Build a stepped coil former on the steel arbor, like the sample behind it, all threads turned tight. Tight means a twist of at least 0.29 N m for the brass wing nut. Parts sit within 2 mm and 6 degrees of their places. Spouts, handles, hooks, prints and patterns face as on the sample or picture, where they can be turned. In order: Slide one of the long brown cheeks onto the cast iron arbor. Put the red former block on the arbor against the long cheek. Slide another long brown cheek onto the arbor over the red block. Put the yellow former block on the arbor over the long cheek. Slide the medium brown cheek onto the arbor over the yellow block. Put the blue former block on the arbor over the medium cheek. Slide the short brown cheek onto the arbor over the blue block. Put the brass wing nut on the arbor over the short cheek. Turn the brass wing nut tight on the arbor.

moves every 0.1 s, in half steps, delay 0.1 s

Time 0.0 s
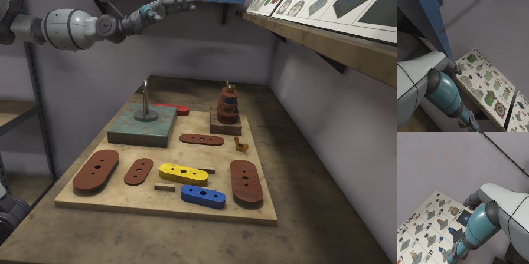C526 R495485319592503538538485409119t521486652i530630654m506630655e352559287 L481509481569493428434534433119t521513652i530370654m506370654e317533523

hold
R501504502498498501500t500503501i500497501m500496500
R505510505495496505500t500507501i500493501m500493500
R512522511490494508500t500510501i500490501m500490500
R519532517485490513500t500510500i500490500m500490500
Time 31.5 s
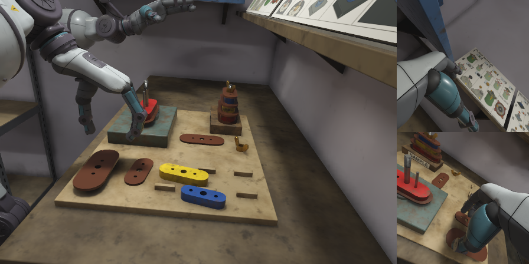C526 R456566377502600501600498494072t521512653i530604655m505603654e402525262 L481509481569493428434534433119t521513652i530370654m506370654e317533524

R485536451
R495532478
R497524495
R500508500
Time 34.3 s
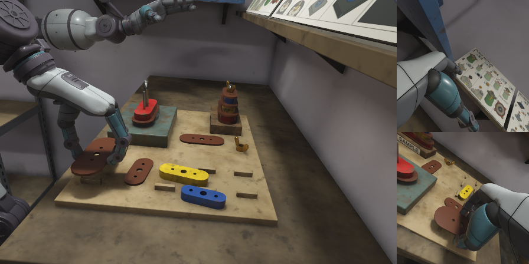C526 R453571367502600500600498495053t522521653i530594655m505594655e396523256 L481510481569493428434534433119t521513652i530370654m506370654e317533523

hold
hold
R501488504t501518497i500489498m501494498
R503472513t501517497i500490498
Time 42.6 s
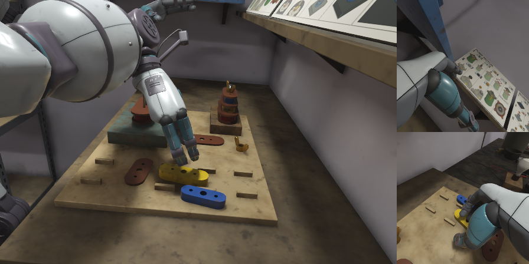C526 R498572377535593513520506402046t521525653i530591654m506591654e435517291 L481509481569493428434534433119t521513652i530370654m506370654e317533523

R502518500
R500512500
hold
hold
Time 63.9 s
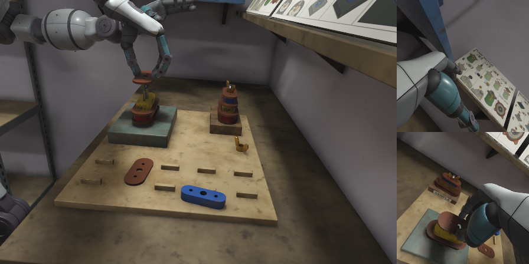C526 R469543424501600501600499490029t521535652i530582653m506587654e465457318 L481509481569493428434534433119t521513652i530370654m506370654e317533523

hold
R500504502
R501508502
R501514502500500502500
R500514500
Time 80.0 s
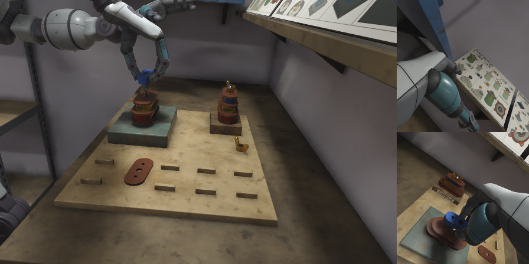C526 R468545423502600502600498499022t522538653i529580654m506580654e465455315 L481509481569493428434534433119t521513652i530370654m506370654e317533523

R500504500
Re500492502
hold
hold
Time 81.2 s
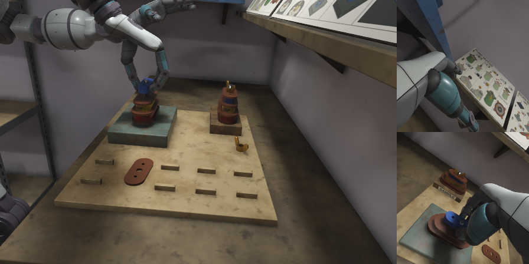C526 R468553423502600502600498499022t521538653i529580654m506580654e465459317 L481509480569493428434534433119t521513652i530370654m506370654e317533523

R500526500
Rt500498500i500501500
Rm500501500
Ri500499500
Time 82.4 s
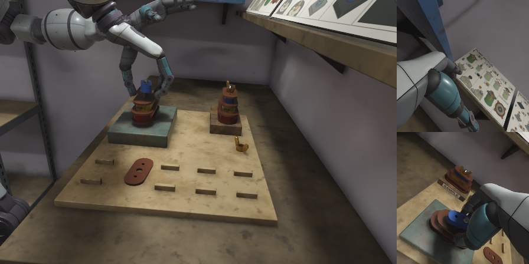C526 R469556424501600498600499508043t522526653i530588654m506590654e465458318 L481509481569493428434534433119t521513652i530370654m506370654e317533523

R500498500498492500500
R500498500496494501500
R501498502496494501500e503484507
R501498502498494500500
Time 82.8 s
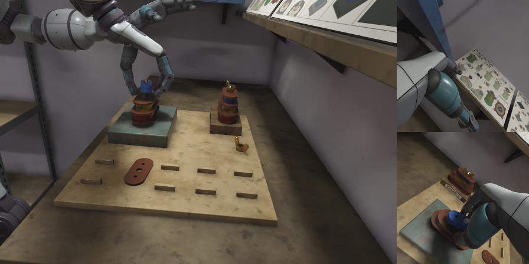C526 R469555424501600495599500513040t522528653i530588654m506589654e465456319 L481509481569493428434534433119t521513652i530370654m506370654e317533523

R501496502498492500500
R500492502498494501500
R501486502498496501500
R501480502
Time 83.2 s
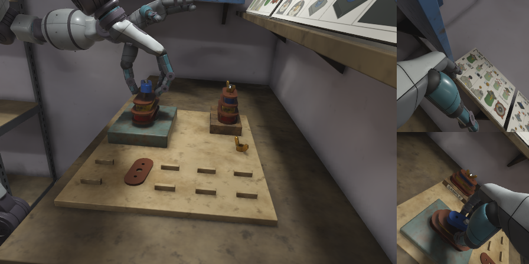C526 R469554424501600494598500518040t522528653i530588654m506589654e466454319 L481509481569493428434534433119t521513652i530370654m506370654e317533523

R500480500
R500488500
hold
hold
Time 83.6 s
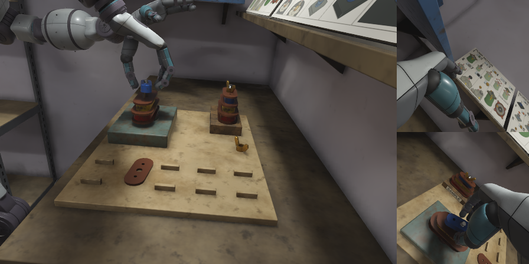C526 R469551424501600494598500518040t522528653i530588654m506589654e465452318 L481509481569493428434534433119t521513652i530370654m506370654e317533523

R500500500496500499500t500501500m500499500
R500500502t500505500i500497500m500496500
R500500502496500499500m500496500
Rt499504500i500497500m500496500
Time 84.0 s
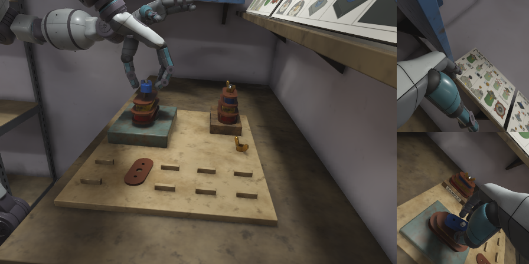C526 R469551425501600491598500518034t522532653i530586654m506586654e466452320 L481509481569493428434534433119t521513652i530370654m506370654e317533523

Rt499504500i500497500m500496500
Rt500504500i500497500m500496500
R500500500t500504500i500497500m500496500
Rt500499500i500497500m500496500
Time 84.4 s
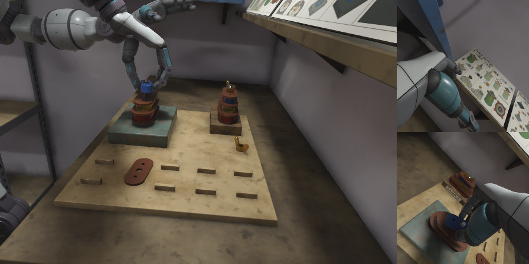C526 R469551424502600491598500518027t521535653i530582654m506581654e466452320 L481509481569493428434534433119t521513652i530370654m506370654e317533523

R500498500502504500500t500498500i500497501m500501500
R500498500502506500500i500497501m500501500e501498502
R500496500502508499500i500495500
R500496500504508499500t501508498i500495498m500497499
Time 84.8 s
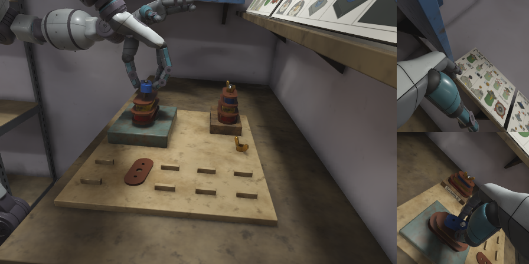C526 R469551424501600492599500514028t521532654i530579655m506582655e466452321 L481510481569493428434534433119t521513652i530370654m506370654e317533523

R500496498506512501500t502523494i499488496m500492498
R500498498506516501500t504535488i499481493m500489496
R500500498506518499500t504536486i499478491m501488495
R500500498506518499500t504536486i500476491m501487495
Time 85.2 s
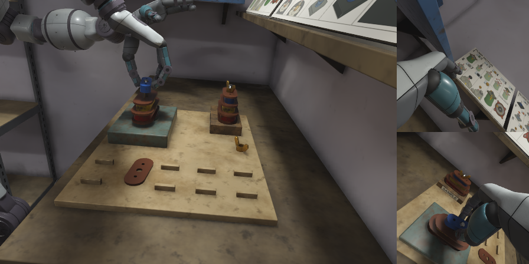C526 R469550424500600497600500504022t522537653i529578654m506580654e466455320 L481509481569493428434534433119t521513652i530370654m506370654e317533523

R500500498506516501500e498510500
R500500498504512501500
hold
R500500500502502500500
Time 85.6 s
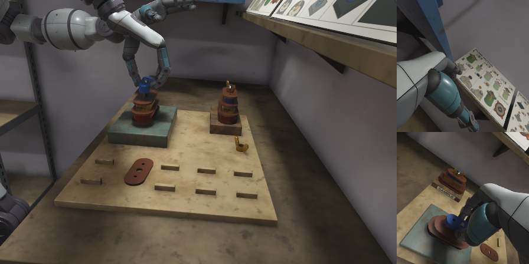C526 R469550424500600500600500495022t522536653i531578654m506580654e465456319 L481509481569493428434534433119t521513652i530370654m506370654e317533523

hold
R500500500
R500500500498502500500
R500500502495506497500
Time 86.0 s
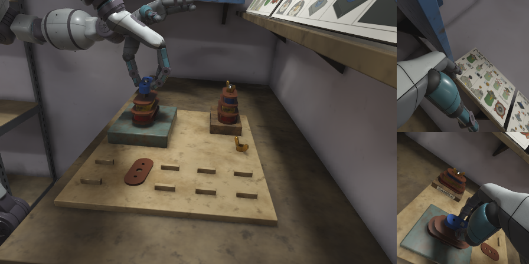C526 R469550424500600500600500495022t522536653i531578654m506580654e465457319 L481509481569493428434534433119t521513652i530370654m506370654e317533523

R499500504493508496500
R499502504495506497500
R500504502
R500506500
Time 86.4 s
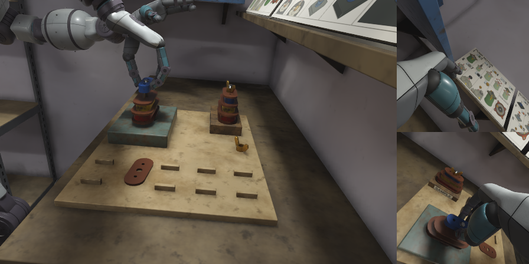C526 R469550424502600496600498490022t521536653i531578654m506580654e466457323 L481509481569493428434534433119t521513652i530370654m506370654e317533523

R500508500
R500510500
R500514500
R500500500
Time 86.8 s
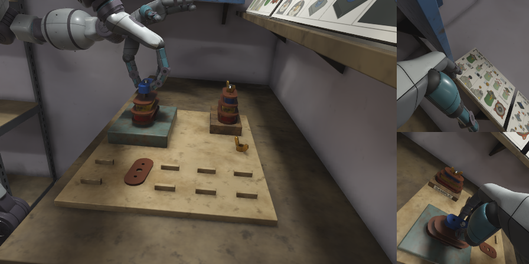C526 R469551424502600496600497490022t521537653i531578654m506580654e466458324 L481509481569493428434534433119t521513652i530370654m506370654e317533523

hold
hold
hold
hold
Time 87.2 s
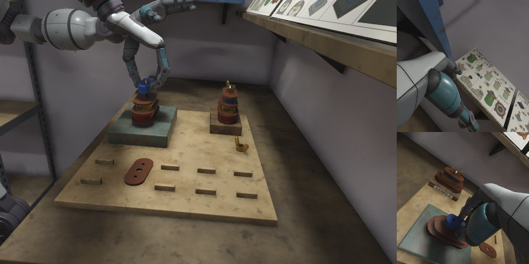C526 R469551424502600496600498491022t521537653i531578654m506580654e466458323 L481509481569493428434534433119t521513652i530370654m506370654e317533523

hold
hold
R500504500
R500506500
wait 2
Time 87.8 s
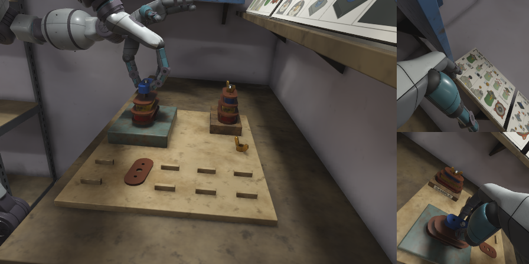C526 R469551424502600496600498491022t521537653i531578654m506580654e466458323 L481509481569493428434534433119t521513652i530370654m506370654e317533523

hold
R500504500
R502502500
hold
R500500498
hold
R502502499
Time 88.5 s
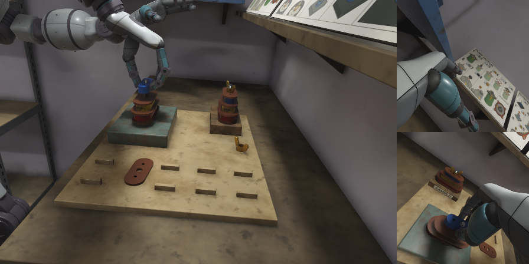C526 R469551424502600496600498491022t522537653i531578654m506580654e466458323 L481509481569493428434534433119t521513652i530370654m506370654e317533523

R502504500
R500506500
R502506500
R502504500
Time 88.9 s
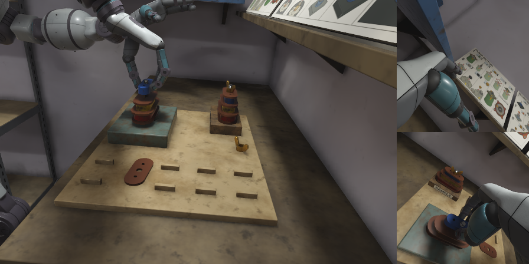C526 R469551424502600496600498491022t522536653i531578654m506579654e466459323 L481509481569493428434534433119t521513652i530370654m506370654e317533523

R502504500
R500506498
R500508498500502500500
hold
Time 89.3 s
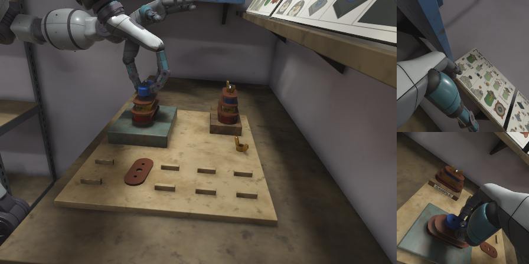C526 R469552424502600496599498490022t522537653i531578654m506579654e466459323 L481509481569493428434534433119t521513652i530370654m506370654e317533523

R502504500
R502504500502500500500
R500508500
R500508500
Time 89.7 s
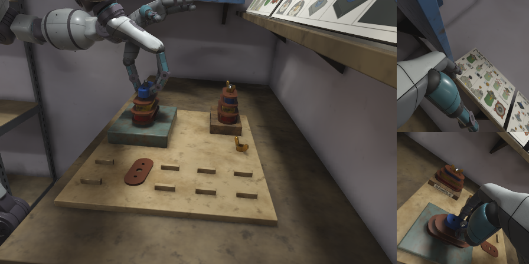C526 R469553424501600497599498489022t522537653i531578654m506580654e466460323 L481509481569493428434534433119t521513652i530370654m506370654e317533523

R500506500
R500506500
R500508500502500500500
R500508500
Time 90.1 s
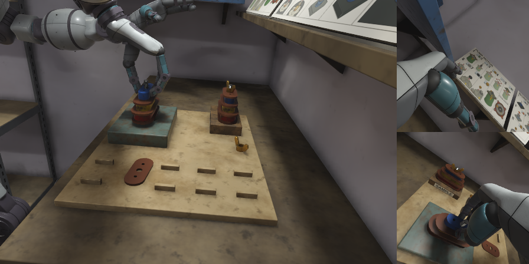C526 R469555424501600498599498490022t522536653i531578654m506579654e466461323 L481509481569493428434534433119t521513652i530370654m506370654e317533523

R500506500
R500506500
R500508500
R500508500502498500500
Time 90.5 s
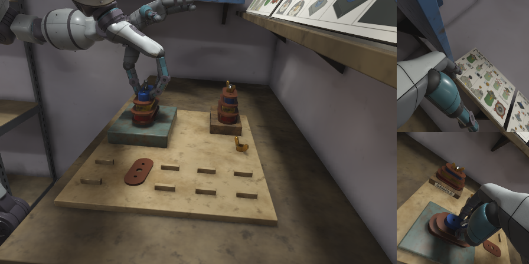C526 R469556424501600498599498490022t522536653i531578654m506579654e465462322 L481509481569493428434534433119t521513652i530370654m506370654e317533523

R500508500
R498510500
R498510500498500500500
R500508502
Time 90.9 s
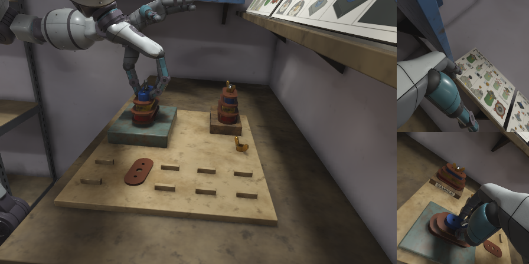C526 R469556424502600498599498490022t522537653i531578654m506579654e465462322 L481509481569493428434534433119t521513652i530370654m506370654e317533523

R500508502498500500500
hold
R498506500
R502500500 L502502500
hold
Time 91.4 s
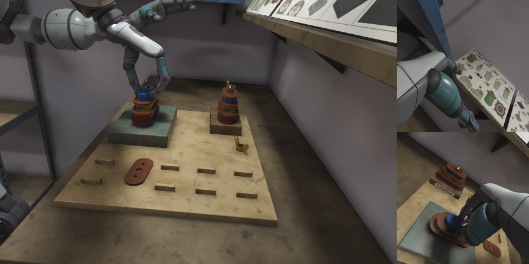C526 R469556424502600497599498490022t522537653i531578654m506579654e466462323 L481509481569493428434534433119t521513652i530370654m506370654e317533523

L500500500
R500502500
hold
Rt502522493i499486495m500492497
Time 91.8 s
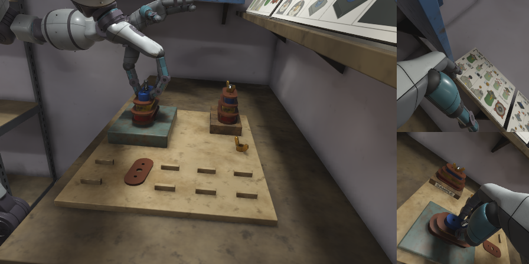C526 R469556424502600497599498490022t522536653i530578654m506579654e466462323 L481510481569493428434534433119t521513652i530370654m506370654e317533523

R500500500t500504499i500498499m500498499
Rt500499500i500501500m500501500
R500500500
Rt500500499m500501500
Ri500501500m500501500
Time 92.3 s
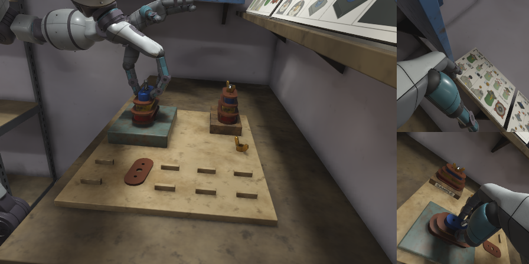C526 R469556424502600497599498490027t522534653i530580655m506581654e466462323 L481510481569493428434534433119t521513652i530370654m506370654e317533523

R500496498t500497500i500504500m500504500
R501484496t500494500i500508500m500506500
R502478482t500496501i500505500m500504500
R503482453500502500500t500496500i500505500m500505500e495480454 L500500500
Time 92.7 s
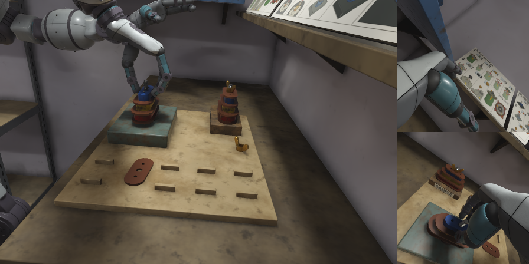C526 R469553423502600497599498490037t521529653i531586655m506586654e465461321 L481510481569493428434534433119t521513652i530370654m506370654e317533524

R505492425t500495500i499505500m500506500e488480427
R508498403502504499500e481482405
R508504395m500502500e473484395
R509508393502502500500i500501500e466488393
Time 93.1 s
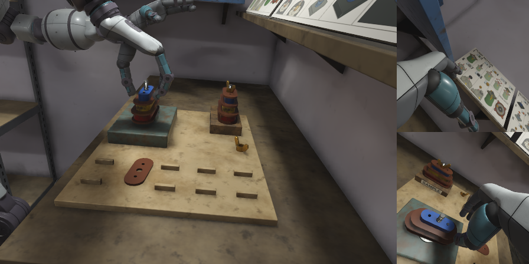C526 R470553405503600499599497488047t521525653i530591655m506592654e462457303 L481510481569493428434534433119t521513652i530370654m506370654e317532524

R510514396502502500500e461490396
R507530399500504500500e459502404
R508546405500504500500e460514417
R507562417502504500500e461524429
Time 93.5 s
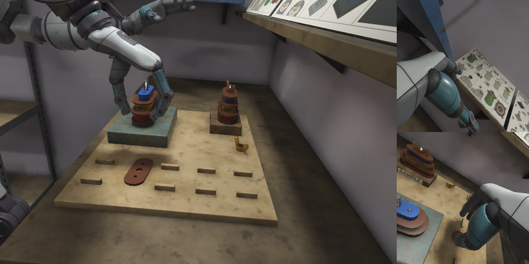C526 R472558384503600500599497486047t521524653i530591655m506592654e453457282 L481509481569493428434534433119t521513652i530370654m506370654e317532524

R507574428e466534445
R505574444500502498500e474538463
R503566460500502498500e483536477
R502550482e492528492
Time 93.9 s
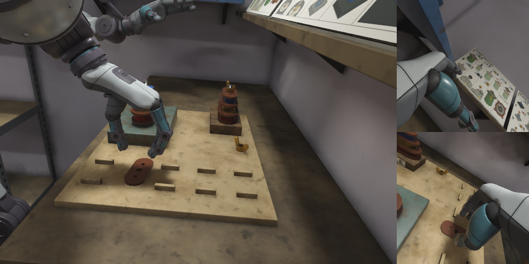C526 R473573371503600501599497485047t521524653i530591655m506592654e447464274 L481510481569493428434534433119t521513652i530370654m506370654e317533523

R502530492500502500500
R500514500
hold
R500500500
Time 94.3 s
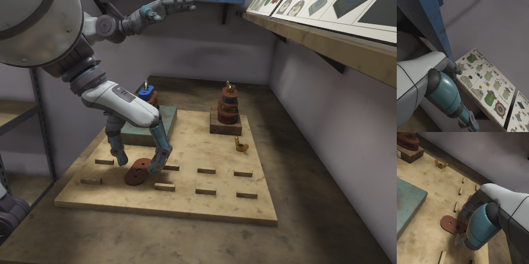C526 R473577370503600501599497484047t521524653i530591655m506592654e447467274 L481510481569493428434534433119t521513652i530370654m506370654e317533524

hold
hold
Ri500499500m500499500
R502504500t500502500i500498500
R502508500500498500500t500507499i500495499m500498499
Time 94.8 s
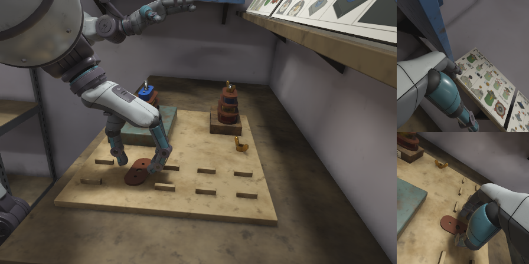C526 R474577370503600501599497484046t521525653i530590655m506591654e447467274 L481510481569493428434534433119t521513652i530370654m506370654e317533524

R502512500t500501500i500499500m500500501
R502512499i500501500m500500501
R500512498
R500512500
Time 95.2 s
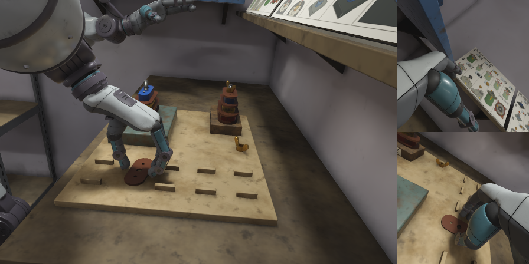C526 R474580370503600501599497485044t521526653i530590654m506591655e447469274 L481510481569493428434534433119t521513652i530370654m506370654e317533523

R500512500
R500512500
R500500500
Rt501500501
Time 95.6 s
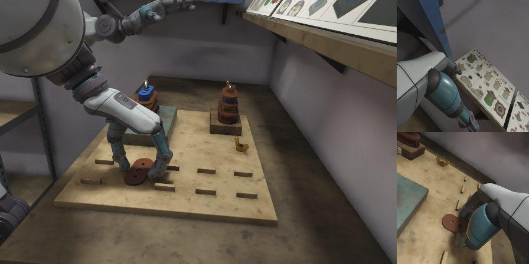C526 R474580370502600501599498485044t521526653i530590654m506591655e446469274 L481510481569493428434534433119t521513652i530370654m506370654e317533524

hold
hold
hold
hold
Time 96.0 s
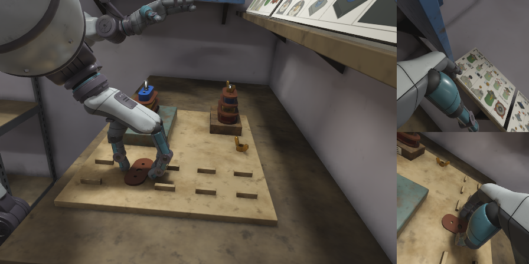C526 R474580370503600501599497485044t521526653i530590654m506591655e447469274 L481510481569493428434534433119t521513652i530370654m506370654e317533524

Rt500503500i500497500m500496500
Rt501507499m500497499
Rt501516497i500491498m500494498
Rt502522495i500487497m500493498
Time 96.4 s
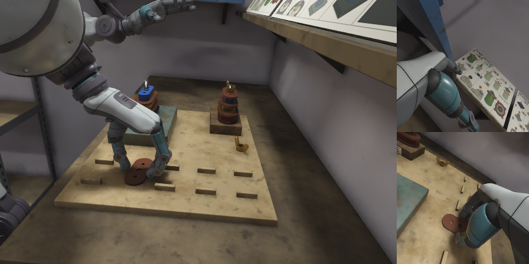C526 R474580370503600501599497485032t522533652i530585654m506587654e447470274 L481510481569493428434534433119t521513652i530370654m506370654e317533524

Rm500494499
Rm500495499
R498500500t501511497i500493499
R498496500t501512496i500492498m500494498
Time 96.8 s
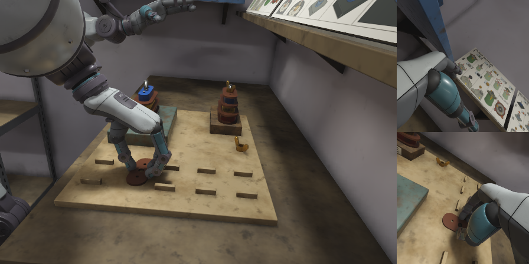C526 R474580370503600501599497485023t522540651i530581653m506585654e447470274 L481510481569493428434534433119t521513652i530370654m506370654e317533524

R500490500t501513496i500492498
R502482500t501514495i500491497
R500476500t502515495
R500472500t502516495i500490497m500493498e501478496
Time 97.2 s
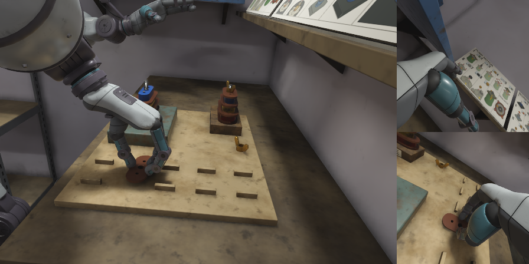C526 R474577370503600501599497484023t522540651i530580653m506585654e446468273 L481510481569493428434534433119t521513652i530370654m506370654e317533524

R500472500t502517495e502476499
R500476500t502518494i500489497
R498486500t502519494
hold
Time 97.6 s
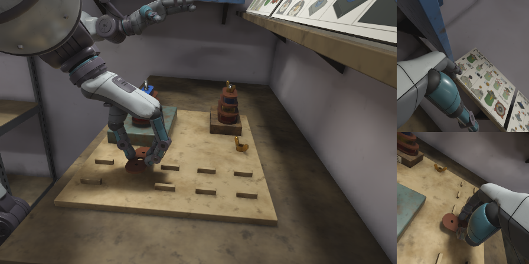C526 R474572370503600501599497484022t521540651i530580653m506585654e446464272 L481510481569493428434534433119t521513652i530370654m506370654e317533524

Rt503520493i499488496m500492497
Rt503521493i499487496m500491497
Rt503522492
R501492502t503523491i500486495
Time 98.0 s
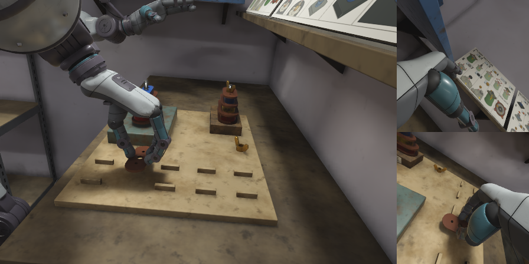C526 R474572370503600501599497484022t521540652i530580654m506585654e446464272 L481510481569493428434534433119t521513652i530370654m506370654e317533524

R501480506
R497466520t503525491i500485495m501490497
R494454542500498500500e522476530
R494442562t504526490i499484494m500489496e531470544
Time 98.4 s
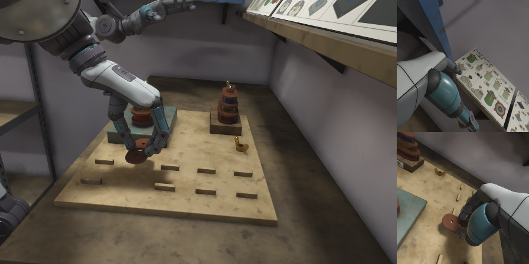C526 R473565374503600501599497485022t521540652i531580654m506585654e448461274 L481510480569493428434534433119t521513652i530370654m506370654e317533524

R493434572500498500500e535470553
R491430580500496500500e535470560
R489430582e536470564
R490430584502498500500e533470569
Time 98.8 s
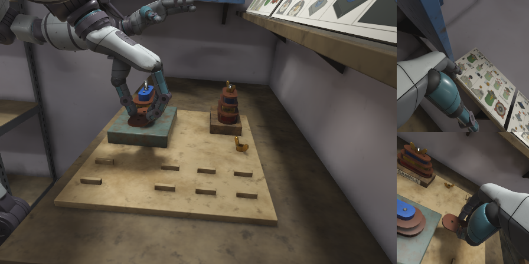C526 R472551391504600501599497487022t521540652i530579653m506585654e455455287 L481510481569493428434534433119t521513652i530370654m506370654e317533523

R490440588502498500500e532476575
R490454594502496500500e534486584
R491468601e531494594
R489484598502496500500e527506595
